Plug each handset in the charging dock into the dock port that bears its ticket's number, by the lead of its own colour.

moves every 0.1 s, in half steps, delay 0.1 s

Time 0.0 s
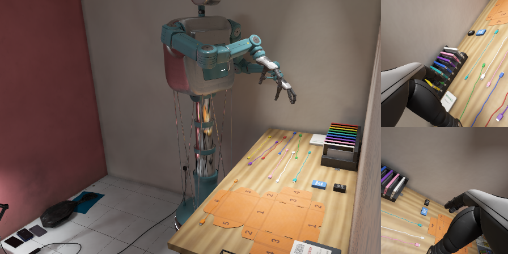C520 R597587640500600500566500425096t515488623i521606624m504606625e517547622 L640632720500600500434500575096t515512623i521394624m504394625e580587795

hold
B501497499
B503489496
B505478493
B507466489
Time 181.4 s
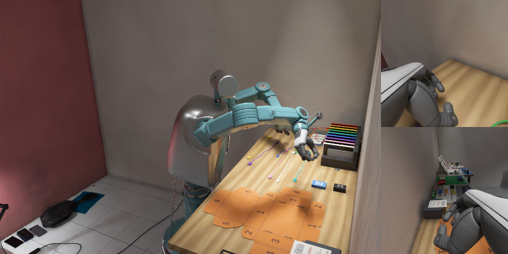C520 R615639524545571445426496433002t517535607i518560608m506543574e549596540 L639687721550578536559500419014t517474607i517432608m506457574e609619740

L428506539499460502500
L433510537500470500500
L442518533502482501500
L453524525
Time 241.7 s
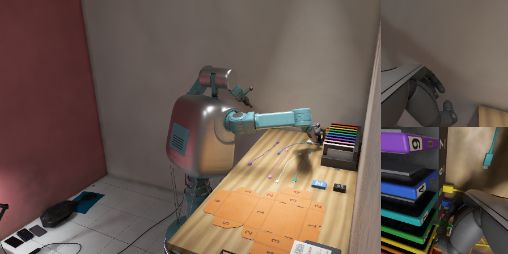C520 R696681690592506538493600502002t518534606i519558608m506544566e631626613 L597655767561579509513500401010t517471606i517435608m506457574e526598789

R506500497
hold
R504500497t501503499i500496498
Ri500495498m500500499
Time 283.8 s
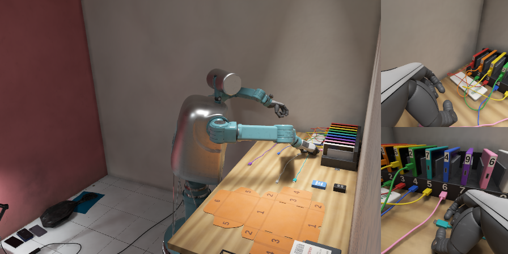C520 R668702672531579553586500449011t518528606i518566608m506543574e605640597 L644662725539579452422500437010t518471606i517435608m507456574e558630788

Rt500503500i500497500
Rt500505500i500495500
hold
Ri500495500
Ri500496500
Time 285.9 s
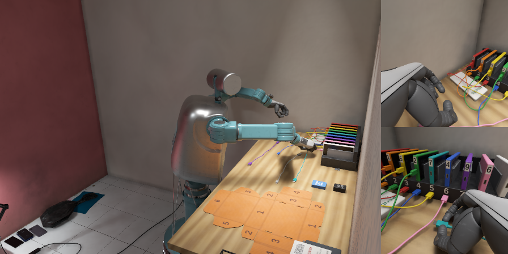C520 R665695674531579553586501448001t518534606i518558608m507544564e605635597 L644662725539579452422500437010t518471606i517435608m507456574e558631788

R502452513516526522500m500501501
R508462511523536528500t500503499
R508470511528542533500
R509478509532544533500t500504499i500496498
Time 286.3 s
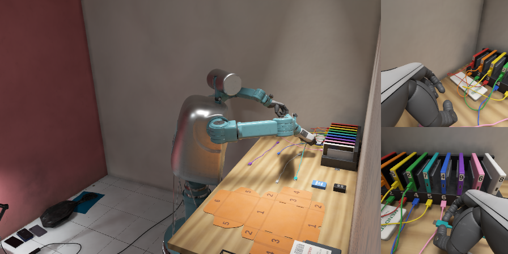C520 R666687677530576557572522434002t518534606i519558608m507545565e605632600 L644662725539579452422500437010t518471606i517435608m507456574e558631788

R509482509536544530500i500495498m500500499
R510486507539546525500t501505498
R510490507541548522500t501506497i501494497m500500498
R510494507543546518500
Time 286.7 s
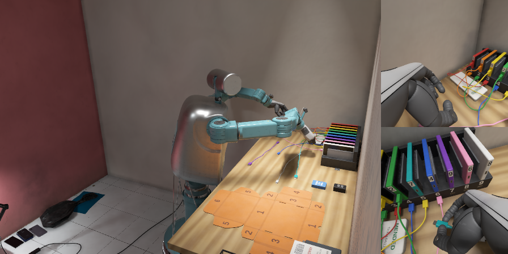C520 R668683679535566566540553425002t518534606i518558608m507545564e605633604 L644662725539579452422500437010t518471606i517435608m507456574e558631788

R510496507544546514500i501493496
R510498507546546511500t500505498i501494497
R510500510547546509500t500503499i501496498
R510500510547546505500i501497498m500500501
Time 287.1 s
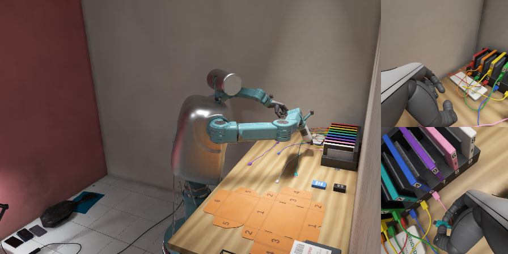C520 R671681681553548570509579439002t518534606i518558608m507545563e605637603 L644662725539579452422500437010t518471606i517435608m507456574e558631788

R510500507548546498500m500500502
R510498507548548494500
R510500510548546491500m500500502
R512498511544544489500 L500500500
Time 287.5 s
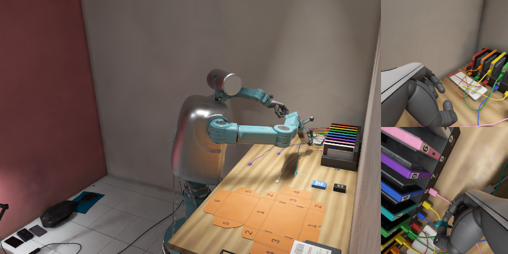C520 R674680682576523561494595470002t518534606i519558608m507545565e604644601 L644662725539579452422500437010t518471606i517435608m507456574e558631788

R513496509539542487500
R523498508532532487500
R537502504522522489500
R546508495512512495500
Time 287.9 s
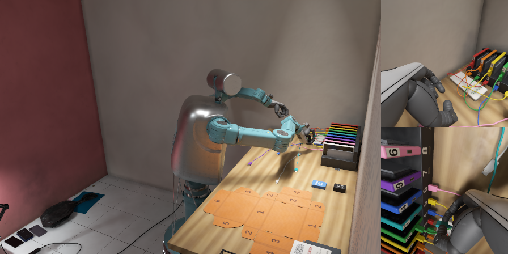C520 R679679683591502542499600497002t518534606i519558608m507545566e603651603 L644662725539579452422500437010t518471606i517435608m507456574e558631788

R544510489i500496498
R533510488500502500500i500497499
R522506493
R511504497
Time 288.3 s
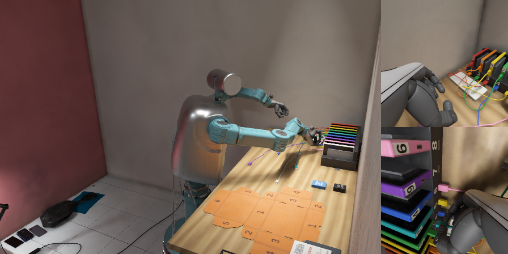C520 R687680682592500539500600500002t518534606i518558608m507545566e603652607 L644662725539579452422500437010t518471606i517435608m507456574e559631788

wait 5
R499500502
hold
hold
hold
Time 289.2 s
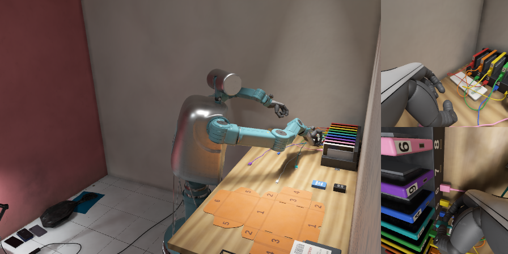C520 R688681682592500538500600500002t518534606i518558608m507545566e602652608 L644662725539579452422500437010t518471606i517435608m507456574e558631788

R506502497499502506500
R513502493499504511500
R512500495500504509500
R509498496
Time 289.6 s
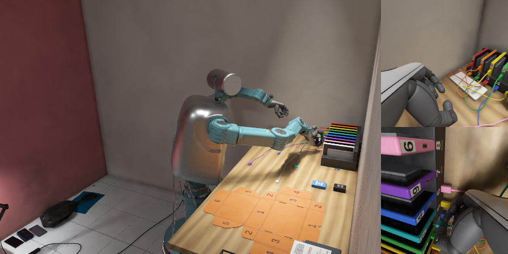C520 R690681681593504537495600500002t518534606i518558608m507545566e602651610 L644662725539579452422500437010t518471606i517435608m507456574e558631788

hold
R504500497
R505500496e501490498
R506500497e502486501
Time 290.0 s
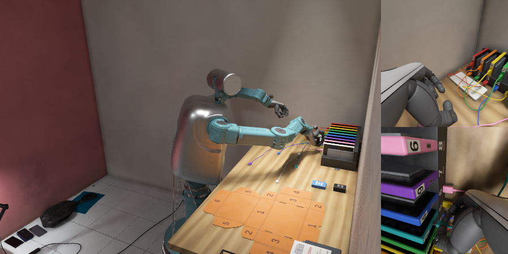C520 R691681680593505537494600500002t518534606i518558608m507545566e602650611 L644662725539579452422500437010t518471606i517435608m507456574e558631788

hold
R504502497t500503499i501495498
Rt500504498i501495497m500500499
Ri501494497m500500498
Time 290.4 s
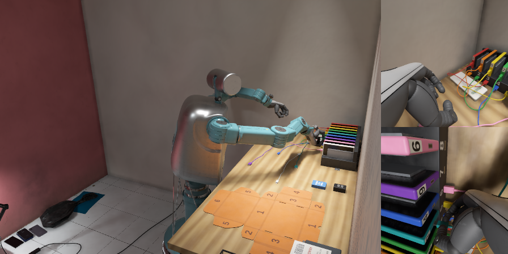C520 R691681680593505536494600500002t517534606i518558608m507545566e603649611 L644662725539579452422500437010t518471606i517435608m507456574e558631788

Rt501507497i502492496m500500499
Rt502516492i503485490
R503498499501500503500t503524485i505478483
Rt504526482i505476480
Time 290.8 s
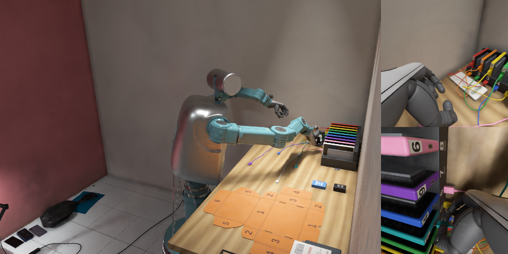C520 R691681680593505536494600500001t517535606i519558608m507545564e603649611 L644662725539579452422500437010t518471606i517435608m507456574e558631788

Ri505475480m500500499
R505500496503500506500
R506502494506500510500e503488499
R506502494500500500500e504486497
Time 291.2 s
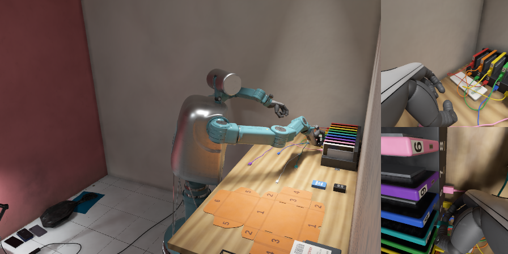C520 R691681680593508537490600502001t517535606i519558608m507545564e603648611 L644662725539579452422500437010t518471606i517435608m507456574e558631788

R506504494494500490500e502494496
R507504495
R507502495500500500500
R507500495508500515500
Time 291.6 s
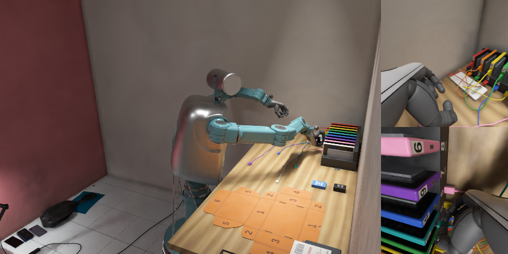C520 R691681680593506537494600500001t516535606i519558608m507544563e603647610 L644662725539579452422500437010t518471606i517435608m507456574e558631788

R507498495514500525500
R507498495512500520500
R507502495503500506500
R507506495494502490500
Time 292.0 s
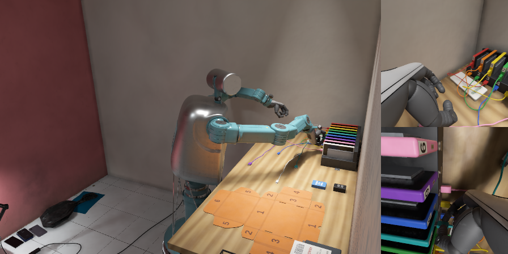C520 R691681680591514538482598507001t516535606i519558609m507544563e603645611 L644662725539579452422500437010t518471606i517435608m507456574e558631788

R507508495488502480500
R508506493492500489500
R508502493499500502500
R508502493502500505500
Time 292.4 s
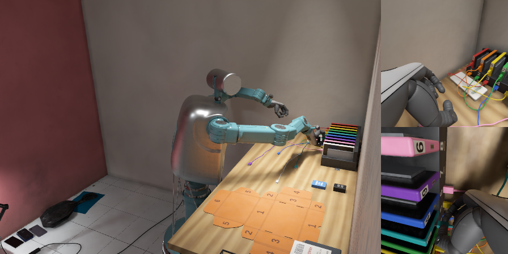C520 R691681680592509537489599503001t516535606i519558609m507544563e603646611 L644662725539579452422500437010t518471606i517435608m507456574e558631788

hold
hold
R507502495
R507502495499502497500
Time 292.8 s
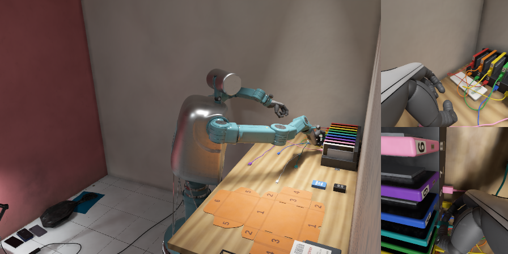C520 R691681680592510537488599503001t516535606i519558609m507544563e603646611 L644662725539579452422500437010t518471606i517435608m507456574e558631788

R507504495496500491500
R507504495493500487500
R508504493
R508502493498500499500
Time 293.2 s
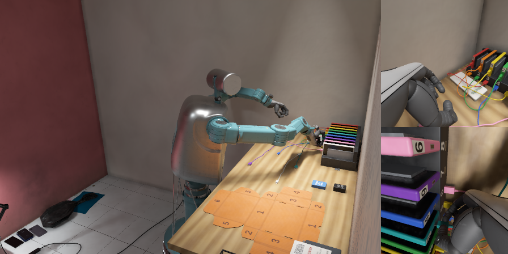C520 R691681680593506537494600501001t516535606i519558609m507544563e603646610 L644662725539579452422500437010t518471606i517435608m507456574e558631788

R508500493506500514500
R508498493514502525500
R508498493512502520500
hold
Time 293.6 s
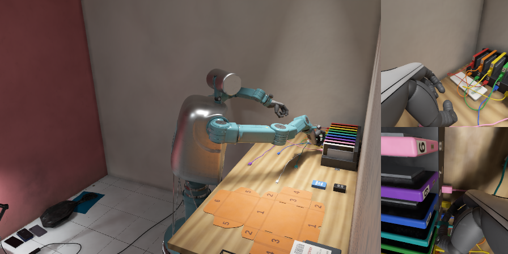C520 R691681680592514537482598507001t516535606i519558609m507544563e603645611 L644662725539579452422500437010t518471606i517435608m507456574e558631788

R509506491494500490500t506526483i506475479m500501499
R509508491486500479500
R509506491491500486500
R510502494501502503500
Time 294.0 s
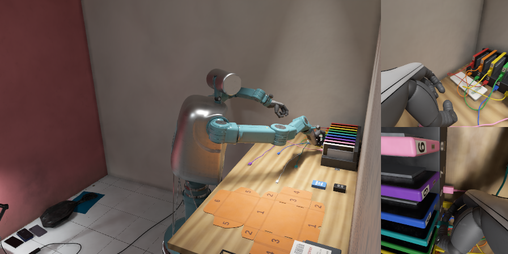C520 R691681680592508537490599502001t516535606i518558609m507545563e603646611 L644662725539579452422500437010t518471606i517435608m507456574e558631788

hold
hold
R509502491500500500500
hold
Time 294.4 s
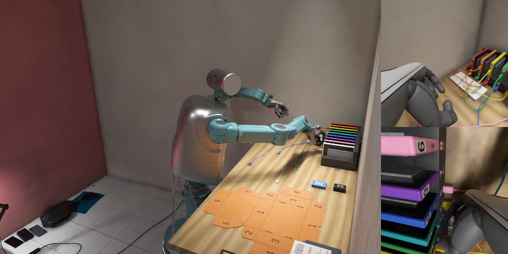C520 R692681680592510537488599504001t516535606i518558609m507545563e603646611 L644662725539579452422500437010t518471606i517435608m507456574e558631788

hold
R509504491501500503500
hold
R509504491497502496500
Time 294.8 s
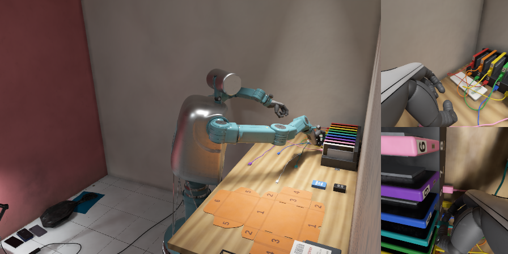C520 R691681680592511538487599504001t516535606i518558609m507545563e603646611 L644662725539579452422500437010t518471606i517435608m507456574e558631788

R509506491494502490500
hold
R510504490498500499500
R510502490506500514500
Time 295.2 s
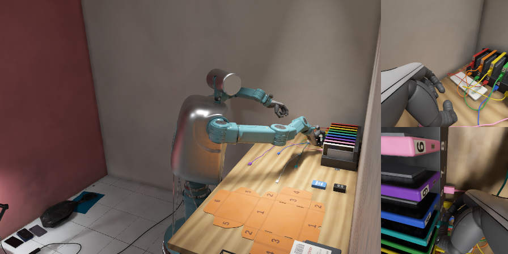C520 R692681680593508537491600502001t516535606i518558609m507545563e603646611 L644662725539579452422500437010t518471606i517435608m507456574e558631788

R510500490514502525500
R510500490511502522500
R510504490502500508500
R512508490494500490500
